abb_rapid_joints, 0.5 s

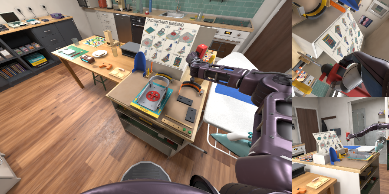R joints 95 45 -112 81 2 -47 27, 715 -321 243, 61 -75 -24, 78 62 6, 37, tips 13 13 104, 21 62 106, 5 61 105, -8 36 47, -18 35 43. Torso joints 713. Base. Head 0 50. Camera 130 -4 570, 64 1 -77, 0 -100 0
MoveAbsJ [94.7,45.2,-112.0,80.6,2.0,-46.5,27.1], vmax, fine, tool0;
g_MoveTo 36.6;
Set_thumb [13.0,12.7,104.4];
Set_index [20.6,62.2,105.6];
Set_middle [5.3,61.5,105.3];
Set_ring [-8.3,36.1,46.9];
Set_little [-18.3,34.9,42.7];
Set_torso [713.4];
Set_base [0.0,0.0,0.0];
Set_head [0.2,50.3];

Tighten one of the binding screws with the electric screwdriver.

MoveAbsJ [94.3,45.0,-112.0,79.2,1.9,-45.4,27.3], vmax, fine, tool0;
g_MoveTo 21.6;
Set_thumb [13.0,40.8,96.5];
Set_index [18.8,47.8,102.4];
Set_middle [4.3,46.9,100.3];
Set_ring [-8.3,36.2,46.6];
Set_little [-18.0,35.0,42.7];
Set_base [-88.1,93.1,-0.2];
